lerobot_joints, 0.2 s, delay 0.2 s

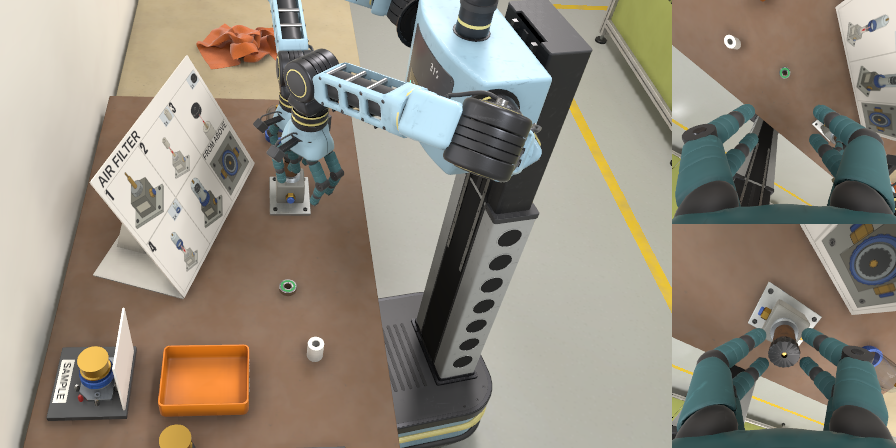R joints 100 39 -108 125 -90 76 -27, 353 -94 124, 0 0 -100, 38 -93 0, 36, tips 19 -26 131, 19 26 131, -19 26 132, -19 -26 131. L joints 143 42 -127 119 -55 76 5, 388 153 276, 0 0 -100, 57 -82 0, 60, tips 19 38 131, 19 -38 131, -19 -38 131, -19 38 131. Torso joints 748. Base. Camera 629 1024 1109, -23 -66 -72, -96 25 8
{"right_j1.pos": 100.3, "right_j2.pos": 38.8, "right_j3.pos": -108.1, "right_j4.pos": 125.3, "right_j5.pos": -90.0, "right_j6.pos": 75.8, "right_j7.pos": -27.0, "right_grip.pos": 32, "right_thumb_x.pos": 18.9, "right_thumb_y.pos": -26.1, "right_thumb_z.pos": 131.4, "right_index_x.pos": 18.6, "right_index_y.pos": 26.3, "right_index_z.pos": 131.4, "right_middle_x.pos": -18.6, "right_middle_y.pos": 26.1, "right_middle_z.pos": 131.6, "right_ring_x.pos": -18.6, "right_ring_y.pos": -25.9, "right_ring_z.pos": 131.2, "left_j1.pos": 143.3, "left_j2.pos": 41.6, "left_j3.pos": -127.0, "left_j4.pos": 118.9, "left_j5.pos": -55.2, "left_j6.pos": 76.4, "left_j7.pos": 5.1, "left_grip.pos": 54, "left_thumb_x.pos": 18.6, "left_thumb_y.pos": 38.1, "left_thumb_z.pos": 131.0, "left_index_x.pos": 18.6, "left_index_y.pos": -38.2, "left_index_z.pos": 131.0, "left_middle_x.pos": -18.6, "left_middle_y.pos": -38.2, "left_middle_z.pos": 131.0, "left_ring_x.pos": -18.6, "left_ring_y.pos": 37.9, "left_ring_z.pos": 131.1, "t1.pos": 748.1, "forward.pos": 0.0, "left.pos": 0.0, "turn_left.pos": 0.0}

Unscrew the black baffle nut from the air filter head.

{"right_j1.pos": 100.3, "right_j2.pos": 38.9, "right_j3.pos": -108.2, "right_j4.pos": 125.7, "right_j5.pos": -90.6, "right_j6.pos": 75.7, "right_j7.pos": 38.7, "right_grip.pos": 32, "right_thumb_x.pos": 18.9, "right_thumb_y.pos": -26.1, "right_thumb_z.pos": 131.3, "right_index_x.pos": 18.6, "right_index_y.pos": 26.4, "right_index_z.pos": 131.3, "right_middle_x.pos": -18.6, "right_middle_y.pos": 26.1, "right_middle_z.pos": 131.5, "right_ring_x.pos": -18.6, "right_ring_y.pos": -26.0, "right_ring_z.pos": 131.2, "left_j1.pos": 143.4, "left_j2.pos": 41.6, "left_j3.pos": -126.9, "left_j4.pos": 118.9, "left_j5.pos": -55.1, "left_j6.pos": 76.5, "left_j7.pos": 5.1, "left_grip.pos": 54, "left_thumb_x.pos": 18.6, "left_thumb_y.pos": 37.9, "left_thumb_z.pos": 131.0, "left_index_x.pos": 18.6, "left_index_y.pos": -38.3, "left_index_z.pos": 131.6, "left_middle_x.pos": -18.6, "left_middle_y.pos": -38.3, "left_middle_z.pos": 131.6, "left_ring_x.pos": -18.6, "left_ring_y.pos": 38.0, "left_ring_z.pos": 131.0, "t1.pos": 747.9, "forward.pos": 0.0, "left.pos": 0.0, "turn_left.pos": 0.0}
